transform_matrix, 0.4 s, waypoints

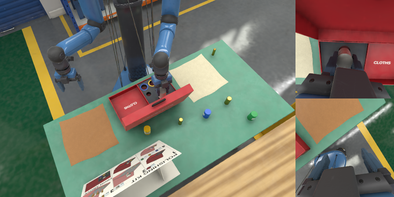R 355 -390 942, 19 -3 -98, -15 -99 0, 94. L 463 79 909, 16 3 -99, 16 -99 0, 41. Base. Camera 998 -77 1843, -48 7 -88, 20 98 -4
right matrix: 0.970 -0.149 0.192 0.355 -0.147 -0.989 -0.026 -0.390 0.194 -0.003 -0.981 0.942; gripper: 0.094
left matrix: 0.973 0.163 0.165 0.463 0.161 -0.987 0.025 0.079 0.166 0.002 -0.986 0.909; gripper: 0.041
base: 0.000 0.000 0.000

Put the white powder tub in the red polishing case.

left matrix: 0.973 0.162 0.165 0.465 0.160 -0.987 0.026 0.079 0.167 0.001 -0.986 0.905; gripper: 0.030
